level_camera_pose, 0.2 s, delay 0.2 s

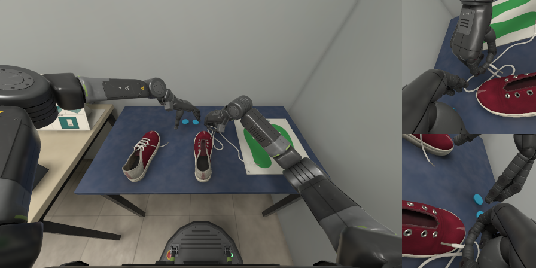R 60 499 456, 7 99 9, -82 1 57, 0, tips 18 38 107, 20 51 108, 6 44 68, -10 42 60, -21 41 54. L -63 450 459, 4 100 -8, -88 0 -47, 96, tips 15 13 123, 21 -105 124, 4 -106 125, -13 -107 122, -28 -104 102. Base. Head 0 46. Camera 601, 0 76 65, 100 0 0
R515625364507599509418501557000t500500500i500500500m500500500r500500500l500500500 L484613365504600492412500453096t500500500i500500500m500500500r500500500l500500500 B500500500 E500500

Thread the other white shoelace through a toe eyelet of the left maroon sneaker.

R515625364507599508423501564000t500504498i501496497r500500499 Li500499500r500501500
